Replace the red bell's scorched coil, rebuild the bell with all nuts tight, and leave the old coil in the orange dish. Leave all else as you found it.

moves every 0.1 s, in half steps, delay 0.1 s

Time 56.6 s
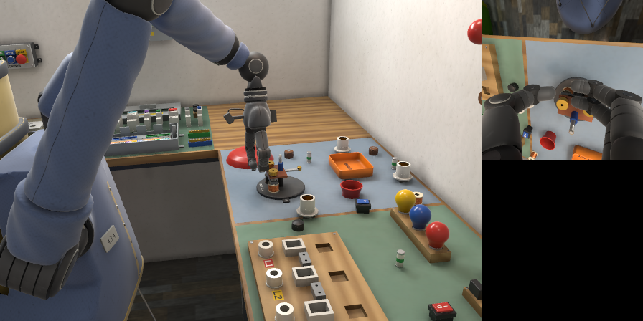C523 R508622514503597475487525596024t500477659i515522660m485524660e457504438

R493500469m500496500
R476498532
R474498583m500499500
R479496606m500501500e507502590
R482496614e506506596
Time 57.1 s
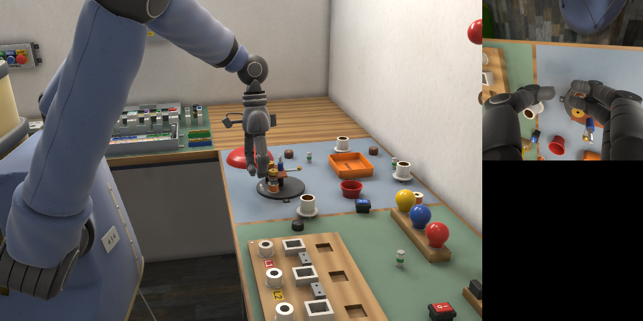C523 R506622512503597475488525596022t500477659i515522660m485521660e457503436

R485498607e505510590
R502500572
R522502525
R523502464
R514500417e506494426
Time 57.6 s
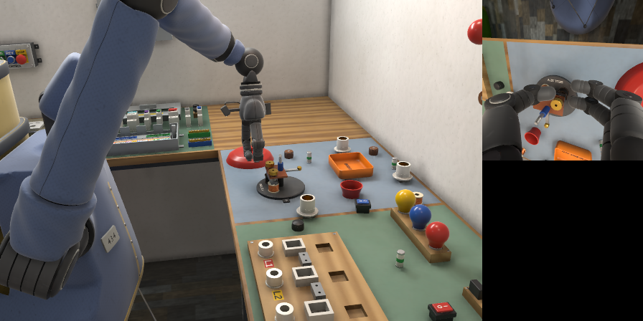C523 R506622533503596474488526596023t500477659i515522660m485522660e458505456

R507496398e497490408
R513500391m500492499e495492410
R515504397m500494499e494496418
R508502414e489496435
R495500468m500495500
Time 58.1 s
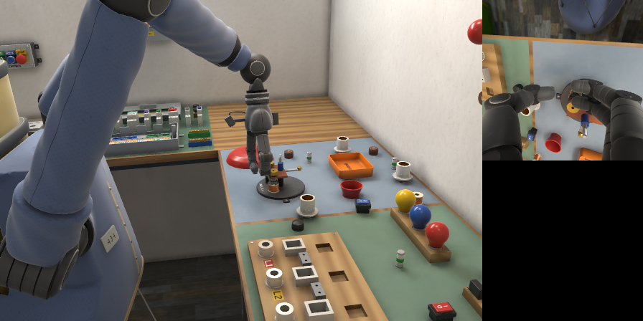C523 R508622509503597476487525596025t500477659i515522660m485525660e457503434

R476498532
R472498585
R477496606m500501500e507504590
R482496612e506506596
R487498607e507510590
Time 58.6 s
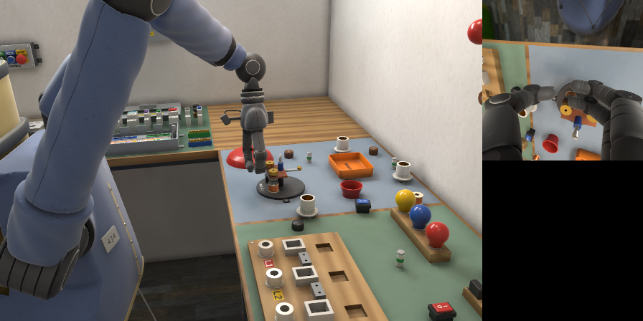C523 R505622518503597474488526596022t500477659i515522660m485520660e457503441

R504500572e509512563
R520502527e510510525
R521500465e510502470
R514498417e506494426
R509498398e499490407
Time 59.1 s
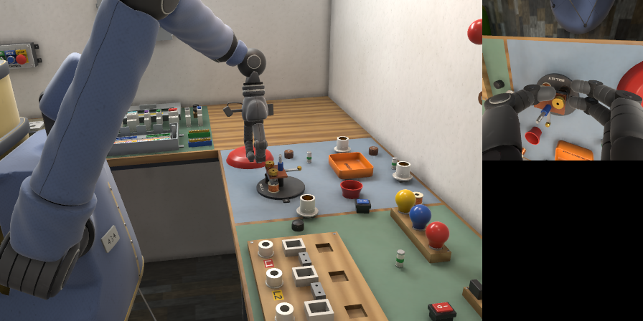C523 R507623530503596474488526596023t500477659i515522660m485522660e458505453

R513500393m500493499e495492410
R513502397m500494500e494496418
R508502414m500496500e491498435
R493500469m500496500e495498479
R476498532e500498530
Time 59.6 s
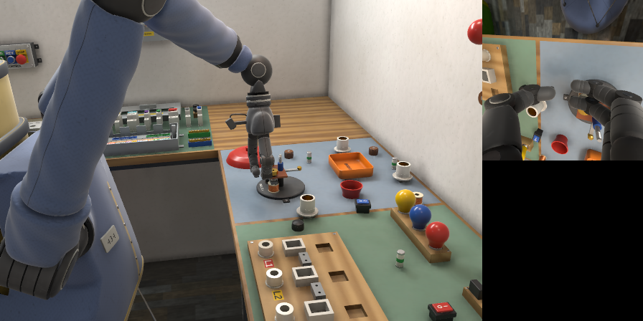C523 R509622505503597476487524596023t500477659i515522660m485523660e456503430

R472498585m500499500e506500572
R477496606m500501500e509506590
R484498613m500502500e510510596
R489498607e509512590
R502500572e509512563
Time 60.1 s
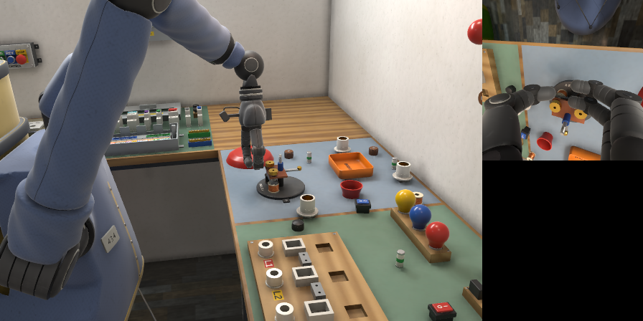C523 R504622524503597474488526596022t500477659i515522660m485521660e456503447

R520502527e512508525
R521500465e510500470
R514498417e504494427
R507498396e499492407
R513500391m500494500e495494410
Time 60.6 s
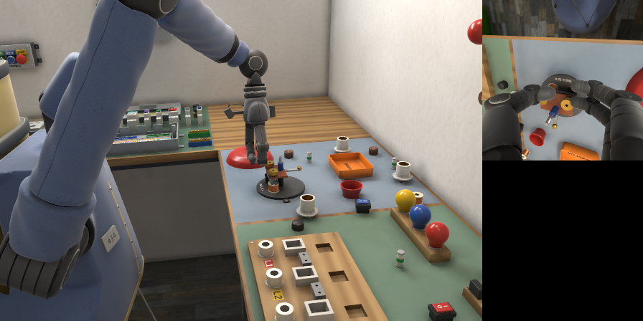C523 R507622526503597474487526596026t500477659i515522660m485527660e457504449

R516504399m500496500e494496418
R508502416m500497500e491498437
R493500469e495498480
R476498532m500497500e500498528
R472496585e506500572
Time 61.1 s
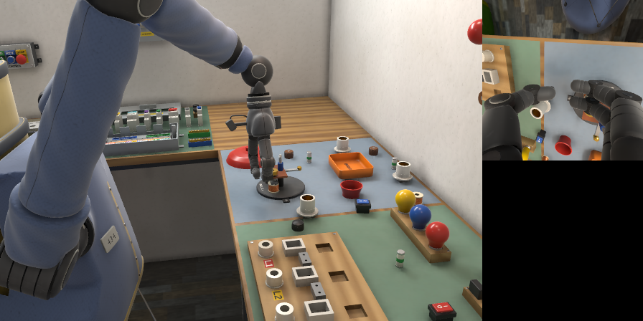C523 R508622504503597476488524596023t500477659i515522660m485522660e455503429

R477496606m500500501e509504590
R484498613m500501500e510510596
R487500605e509512588
R489498566
R493498523
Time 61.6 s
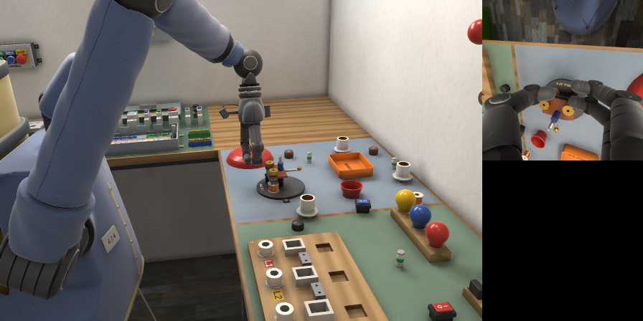C523 R503622529503596474488526596023t500477659i515522660m485521660e456504452

hold
R500498498
hold
hold
R511500506
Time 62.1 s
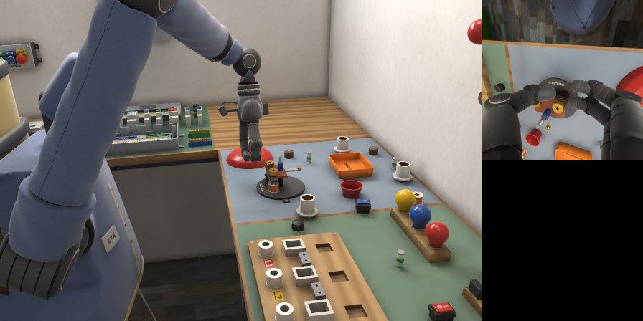C523 R503622532503597474488526596023t500477659i515522660m485522660e457504454

R523502505
R523502466
R515498421e500492433
R507496398e493490412
R513500391m500492499e492492414
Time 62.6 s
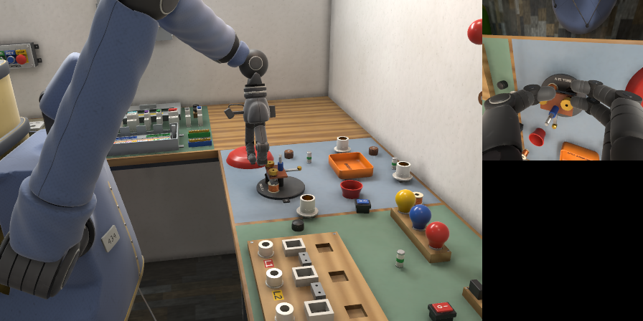C523 R507622526502597475487525596026t500477659i515522660m485529661e457504448

R515504397e492496420
R508500416e491496437
R494500471m500496500e495498480
R476498532e500498530
R472498585m500499500e506502572
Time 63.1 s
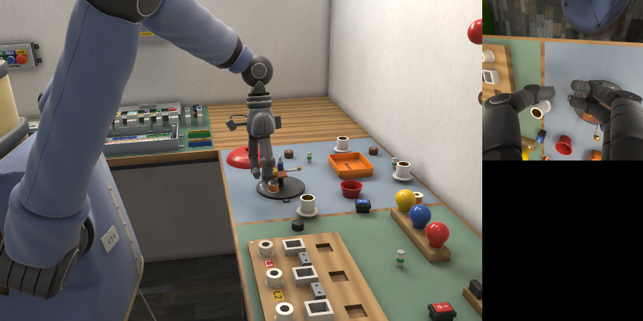C523 R508622504503597476488524596023t500477659i515522660m485522660e455502429

R477496608m500501500e509506590
R482498614e510510596
R487498605e509510588
R504500572e511512561
R520502527e512510527
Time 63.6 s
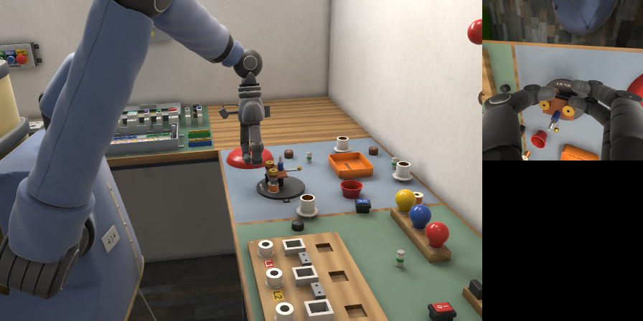C523 R503622529503596474488526596022t500477659i515522660m485521660e456504452

R521502465e510502470
R515498419e504492427
R509496398e497490408
R513498391e495492410
R513502397m500494499e494496418
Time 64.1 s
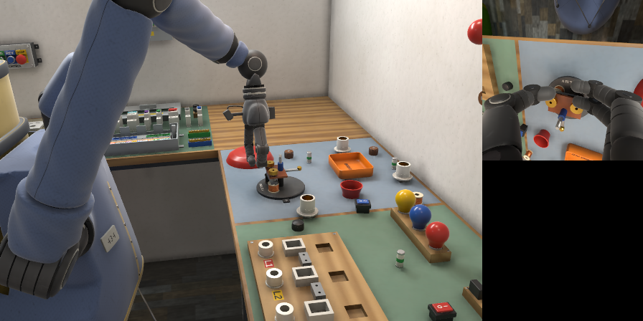C523 R507622520503597475487525596025t500477659i515522660m485526661e456503444

R508502416m500497500e491498437
R494502471m500497501e493498481
R476498532
R472496583m500499500
R477496606m500501500e509506590
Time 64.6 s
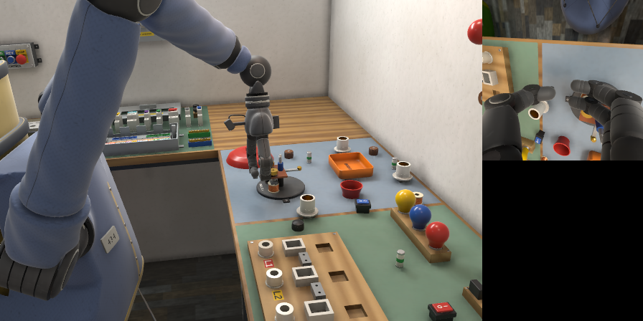C523 R507622507503597475488525596022t500477659i515522660m485521660e455502432

R484498613e510508596
R487500607e509512590
R504500572e511512561
R520502525e512510525
R521500465e510500470
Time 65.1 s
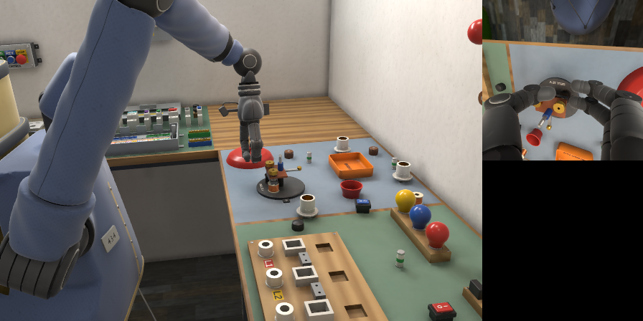C523 R504622533503596474488526596023t500477659i515522660m485522660e456504455

R515498419e504494427
R509496398e497490409
R513502391m500493499e495494412
R513504397e494496418
R508502414e491498437
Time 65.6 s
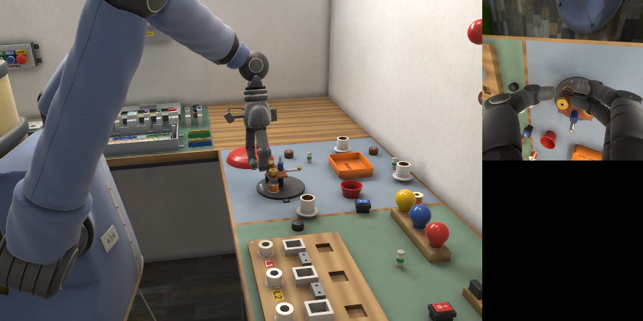C523 R508622514503597475487525596024t500477659i515522660m485524660e456503439

R495502468m500496500e495498480
R476498532m500496500e498498529
R472496585m500499500e506500572
R477496608e509504590
R484498613m500501500e512510595
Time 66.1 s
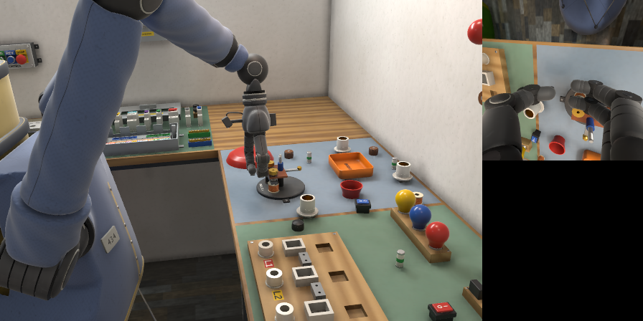C523 R506622512503597475488525596022t500477659i515522660m485521660e455502437

R487500605e511514587
R504500570e511512561
R520502525e510508525
R521500467
R515498419
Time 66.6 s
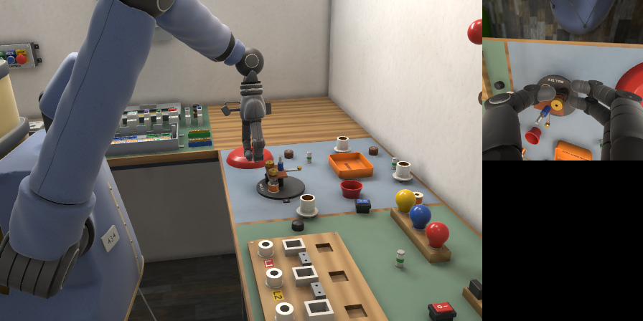C523 R506622533503596474488526596023t500477659i515522660m485522660e456504456

R509496396e499490407
R513500391m500493499e493492410
R514504399m500493499e492496420
R508504416m500496499e491498437
R493500469m500496500e495498479
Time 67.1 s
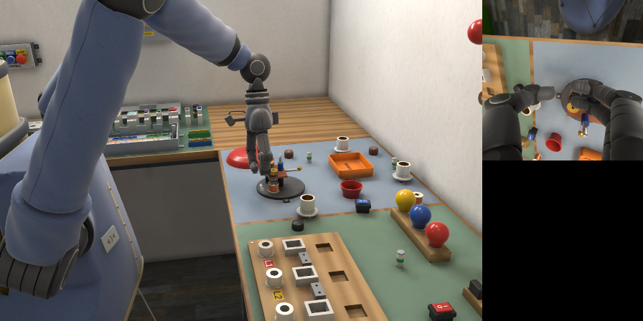C523 R508622509503597476487525596024t500477659i515522660m485523660e455502434

R476498532e498498529
R472496583m500499501e504500572
R477496606m500501501e509504590
R484498613m500502500e512510593
R489500607e511514587
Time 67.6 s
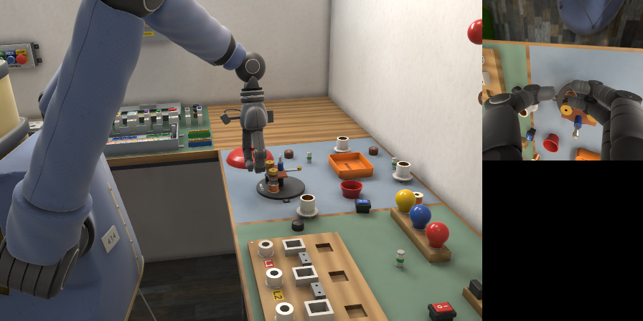C523 R505622518503597474488526596022t500477659i515522660m485520660e455502442

R504500570m500501500e511512561
R518502526e512508525
R521502467e510500470
R515498419e504494427
R509496396e497492408
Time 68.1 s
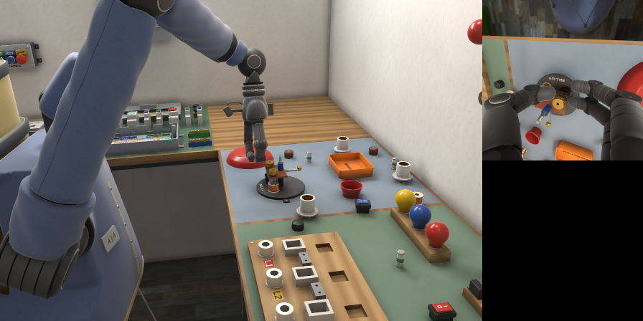C523 R507623530503596474488526596023t500477659i515522660m485522660e456504454

R513500391m500493499e495494412
R513504397m500495499e494496420
R508502414e491496437
R493500469e495498480
R476498532m500497500e500498530
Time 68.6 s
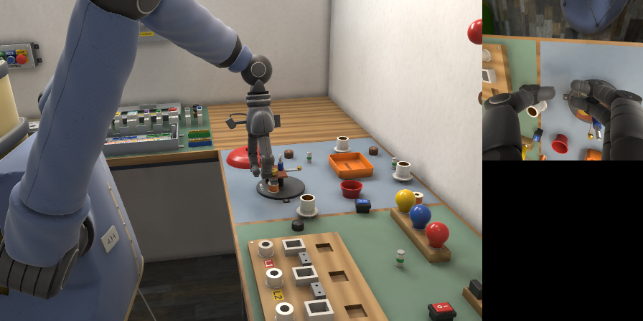C523 R509622505503597476487524596024t500477659i515522660m485523660e454502431

R472498585m500499500e506500572
R477496608e509506590
R484498613m500501501e510510594
R485498605e508512586
R489498566m500501500e507508551
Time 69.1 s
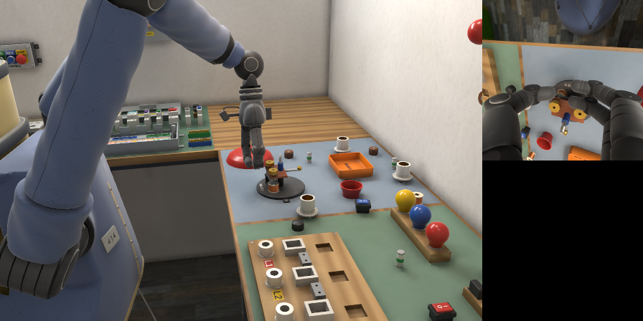C523 R504622524503597474488526596022t500477659i515522660m485521660e455503447

hold
hold
hold
hold
hold
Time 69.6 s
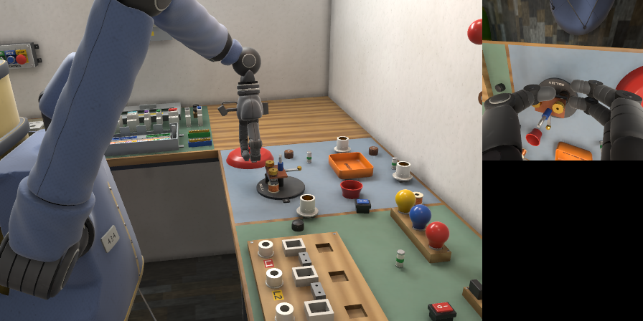C523 R503622532503597474488526596023t500477659i515522660m485522660e455504454

R513500508
R525502504
R523502466
R513498421e498492434
R507496398e494490414
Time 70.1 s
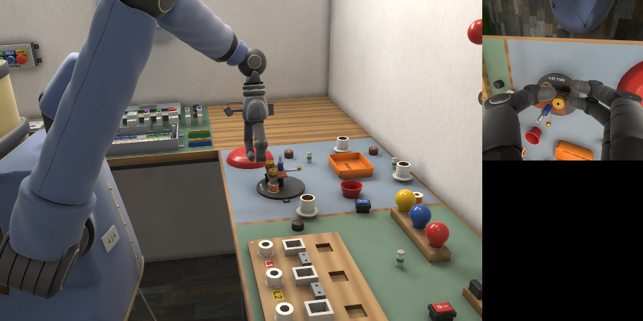C523 R507623530502597474488526596023t500477659i515522660m485522660e457504453

R512502389m500492499e494492414
R515506397m500494499e494496420
R508502416e489496437
R494500471m500496501
R476498532
